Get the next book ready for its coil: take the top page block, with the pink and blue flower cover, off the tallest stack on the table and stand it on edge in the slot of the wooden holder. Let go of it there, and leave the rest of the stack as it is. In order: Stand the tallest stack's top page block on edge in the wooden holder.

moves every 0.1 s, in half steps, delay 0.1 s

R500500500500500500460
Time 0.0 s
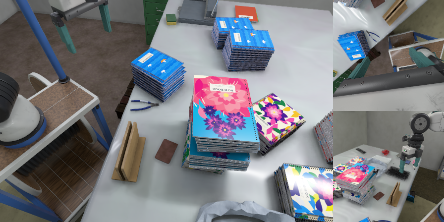C554 R449580365500600500441500419110

R510502498500498500460
R522502496501494499460
R548504489500486497500
R577506484500476494460
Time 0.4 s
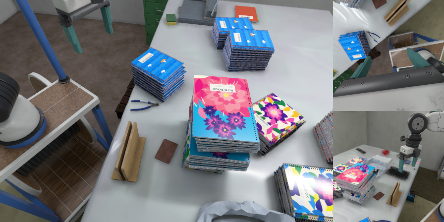C554 R454580364501600500446501416070

R600514480500470494460
R609514478498466493460
R614514477498464490470
R616514476498462490500
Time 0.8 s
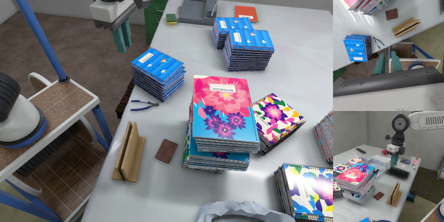C554 R477583359506600501468502405000

R616516476495460490500
R616518476495458490500
R614518477495456490500
R616520476494456489500
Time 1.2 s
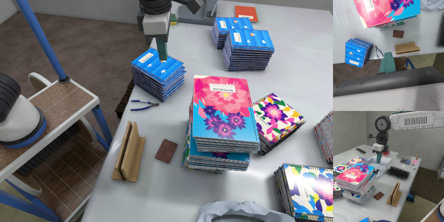C554 R503587354512599501500501400000

R615522478492454488500
R615524478491450486500
R615524478488446486500
R612526478487444488500
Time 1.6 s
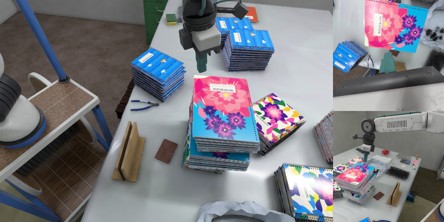C554 R529593349521598500537492408000

R605530480485444486500
R598532482484442485500
R588530483481442485500
R579532485480444487500
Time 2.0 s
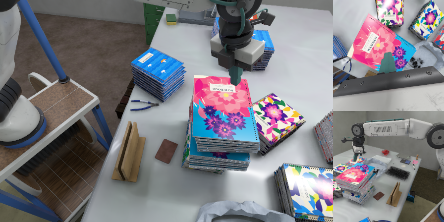C554 R551600344530596499571477434000

R568532491478444488500
R558534493477444487500
R545530492478450488500
R531526493480458492500
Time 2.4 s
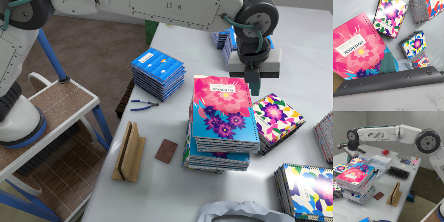C554 R564607342538592497589463473000

R521520498484470494500
R511510500490480493500
R504506501494490497500
R500502500
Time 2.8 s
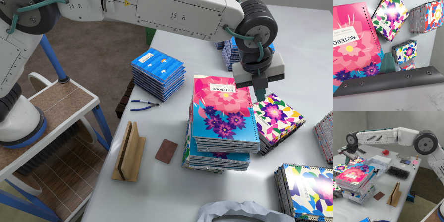C554 R567610341542591496590458491000

hold
hold
R501504501
R507524504
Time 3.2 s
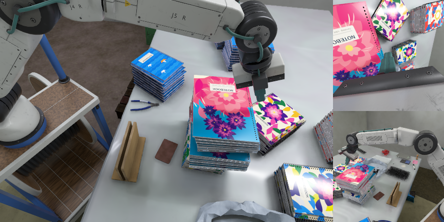C554 R567610342542591496590458492000

R513542507501500499500
R510542504
R501530501
R494520500
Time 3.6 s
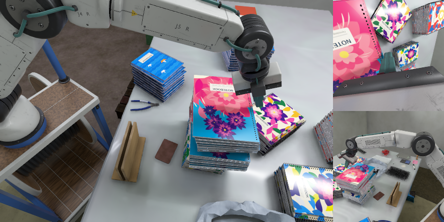C554 R569619342542590496590457491000

R490512502
R485504502
R479500502
R472498501
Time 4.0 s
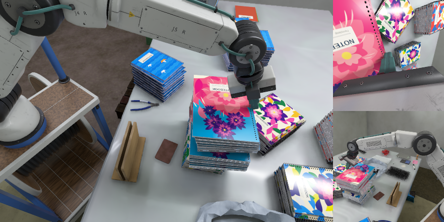C554 R565620343543590496590457491000

R468500503
R465500503
R465500503
R465500503
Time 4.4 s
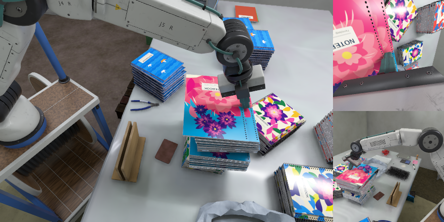C554 R558620343543590496590457491000

R468500503
R473494503
R479486502
R479474502
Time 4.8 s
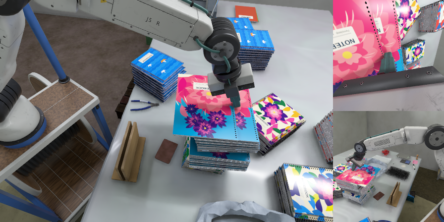C554 R553619344543590496590457491000

R475464501499500499540
R466464501498502487500
R458470502496504475500
R439472504493506466500
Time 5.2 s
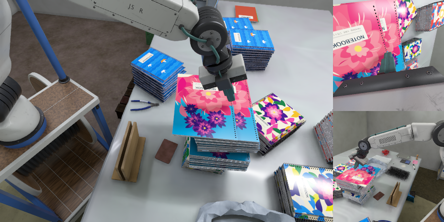C554 R545612344551586494585448491019

R424476506493508464500
R425484508494506471500
R439494507496504478500
R449496505496504480500
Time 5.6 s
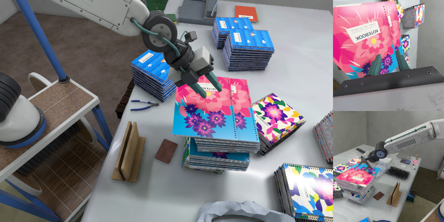C554 R529608346569571488570430490040

R452496505496504483500
R458500505497504486500
R465502503498502487500
R468502503498502487500
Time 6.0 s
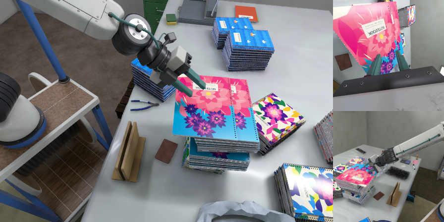C554 R520608347577562485562422490040

R468502503498504487500
R468504503497504486500
R465510503496504483500
R461514505498504479500
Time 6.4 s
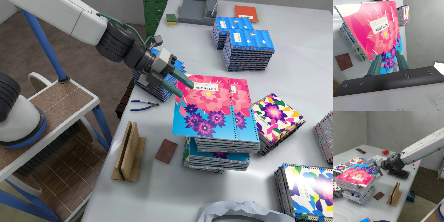C554 R512610348583553481552415491040

R458516505498504476500
R462524506496504475500
R472538504494504471500
R483546501494506471500
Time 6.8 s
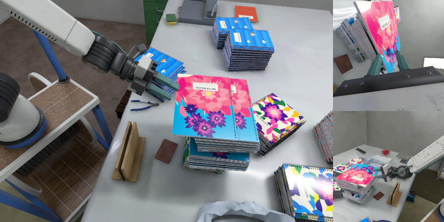C554 R505614349590538477537407492040

R496538502496504478500
R503524500498502487500
hold
hold
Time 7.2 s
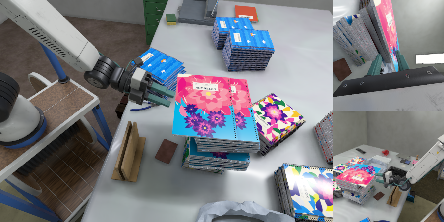C554 R504621349594524475524403493040

R500500500499500499500
hold
R500500500500500500500
R507500498500500497482
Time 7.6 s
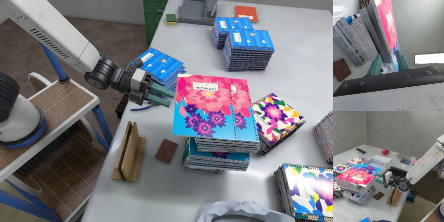C554 R504621349594524475523403494040

R521500495497500489500
R536502490495500482500
R548502487493500475500
R548498487493502475500
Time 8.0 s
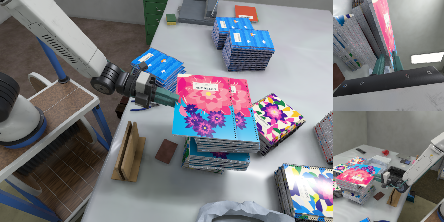C554 R511621347596511474510401497022

R534498490495502482500
R518496495498500487500
R508498497498500493500
hold
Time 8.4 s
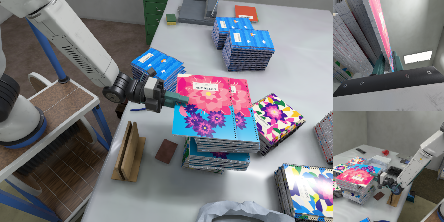C554 R516621345596500473500400500022

R500500500
R499500501500500500478
hold
R500500500
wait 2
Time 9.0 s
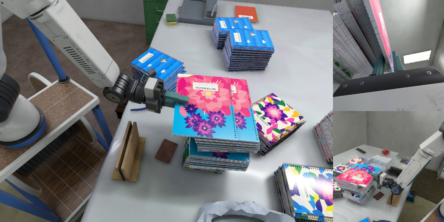C554 R516621345596500473500400500019

hold
hold
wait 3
R493486502500500506500
R483468504502500513500
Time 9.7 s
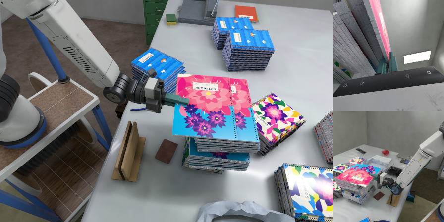C554 R516621345596501473501400500006

R466444504502500524500
R453428503503500535500
R446428500505502539500
R450440495504502537500
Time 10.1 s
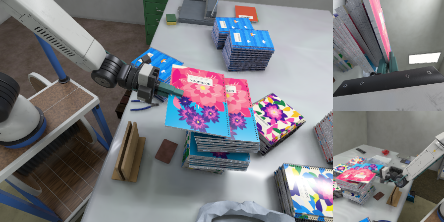C554 R508608346593523473523403498006

R455450496504500534500
R462464495504500528500
R470476494502500524500
R473480491501500523500
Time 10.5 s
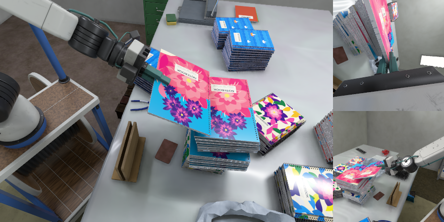C554 R498599345584547474547412494006

R473478491502500521500
R471482490501500523500
R470488489501500525500
R468492487503500527500
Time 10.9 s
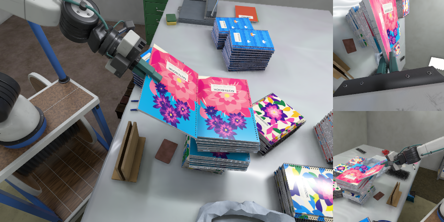C554 R492595343575561474562422493006

R467492486504500528500
R460496482504502534500
R449502475505502545500
R445510471507500552500
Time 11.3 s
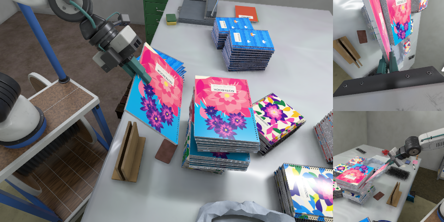C554 R484594339557579476579440490006

R448520468505500554500
R448532466505500554500
R446546461505500554500
R453558462503502547500
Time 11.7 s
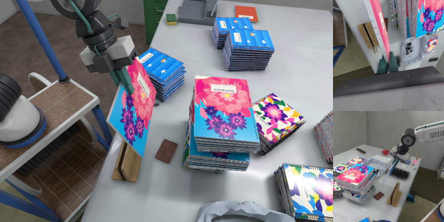C554 R472600332520596481597477489006

R466566469501502534500
R479560481500500521500
R490540491499500510500
R496520499
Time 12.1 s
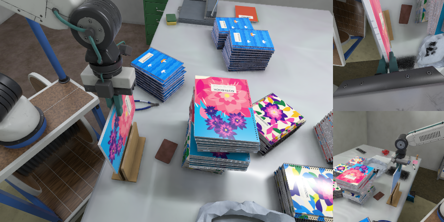C554 R466613327498598483599500488006

R497506500
hold
hold
R500500500
R501508499
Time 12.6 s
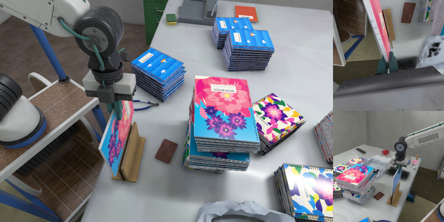C554 R465614327498598482599500488006

R503516500
R503522500
R500530500
R500542500
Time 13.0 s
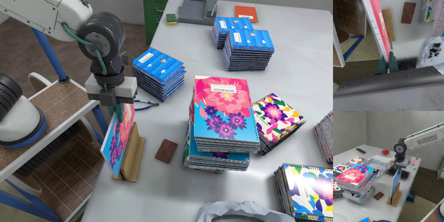C554 R466619326498598482599500488006

R499556501
R500570500
R500578500
R499574501
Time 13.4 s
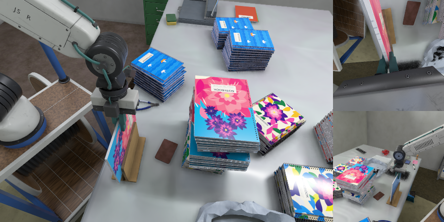C554 R466630326498598482599500488006

R499564501
R500544500
R500526500
R499512501
